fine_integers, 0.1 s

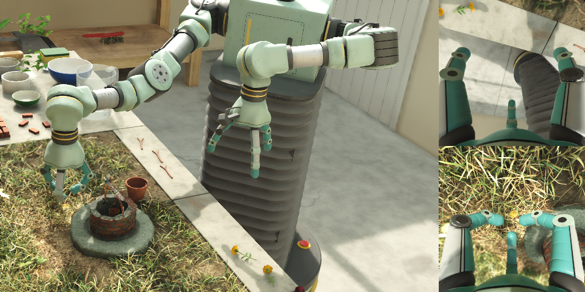R 657 -357 31, 0 0 -100, 26 97 0, 30, tips 0 -23 133, 20 11 132, -20 11 132. L 521 39 173, 0 0 -100, 0 -100 0, 142, tips 0 82 147, 71 -41 147, -71 -41 147. Camera 1879 263 904, -87 -18 -46, -26 96 11
65749,-35699,3124,-4052,-31152,7,2951,0,-2326,13255,1960,1107,13226,-1958,1108,13228,52068,3871,17267,-31402,-6,34,14210,0,8201,14656,7109,-4106,14652,-7108,-4106,14653

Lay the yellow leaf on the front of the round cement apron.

65684,-35550,2959,-4052,-31153,10,2973,0,-2317,13271,2027,1105,13259,-2022,1108,13259,52055,3875,17251,-31397,-2,34,14210,0,8201,14657,7109,-4106,14652,-7108,-4106,14653
